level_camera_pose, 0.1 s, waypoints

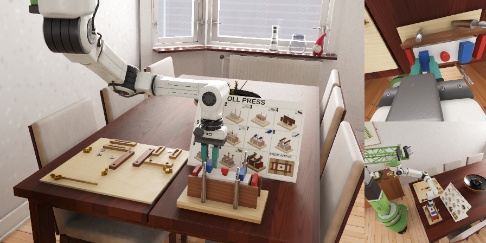R 99 555 1170, 0 100 0, 95 0 -33, 23. Base. Camera 694, 1 33 94, 100 -2 0
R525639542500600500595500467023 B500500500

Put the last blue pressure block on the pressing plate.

R525642543500600500594500467000
